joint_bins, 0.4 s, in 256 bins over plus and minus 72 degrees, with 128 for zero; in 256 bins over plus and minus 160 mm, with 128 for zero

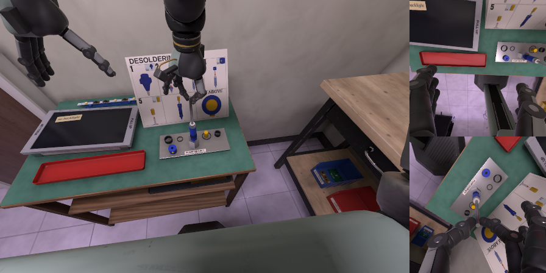R joints 135 10 -114 98 -67 40 130, 497 -6 272, 3 3 -100, 68 73 5, 3, tips 0 -11 145, 23 78 145, 0 10 146, -23 78 145. L joints 156 28 -137 96 -81 53 -132, 498 257 371, 0 0 -100, 0 -100 0, 126, tips 0 76 145, 23 -74 147, 0 -74 147, -23 -74 147. Torso joints 643. Camera 127 -7 580, 58 -7 -81, -11 -99 0

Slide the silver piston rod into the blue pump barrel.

127 128 128 128 128 127 128 0 128 128 128 128 128 128 128 128 128 128 128 128 128 128 128 128 128 128 128 255 128 128 128 128 128 128 128 128 128 128 128 128 128
